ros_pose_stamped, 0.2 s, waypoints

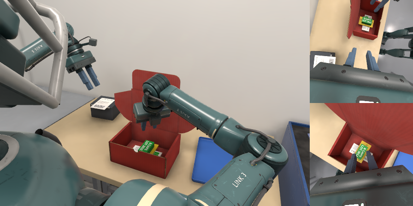R 523 -12 152, 39 28 -88, 66 -75 5, 30. L 550 232 253, 1 -49 -87, -100 -1 -1, 31. Base. Camera -77 -280 561, 83 34 -44, 39 -92 2
right_pose: {position: {x: 0.5231, y: -0.0121, z: 0.1516}, orientation: {x: -0.904, y: -0.350, z: -0.238, w: 0.062}}
right_gripper: {position: 0.0299}
left_pose: {position: {x: 0.5502, y: 0.2319, z: 0.2533}, orientation: {x: 0.687, y: -0.681, z: 0.183, w: 0.175}}
left_gripper: {position: 0.0305}
base: {forward: 0.0000, left: 0.0000, turn_left: 0.000}

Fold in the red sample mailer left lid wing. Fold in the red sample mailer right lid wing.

right_pose: {position: {x: 0.5248, y: -0.0302, z: 0.1656}, orientation: {x: -0.870, y: -0.429, z: -0.232, w: 0.077}}
left_pose: {position: {x: 0.5856, y: 0.2180, z: 0.2443}, orientation: {x: 0.687, y: -0.681, z: 0.183, w: 0.175}}
base: {forward: 0.0001, left: -0.0002, turn_left: 0.000}
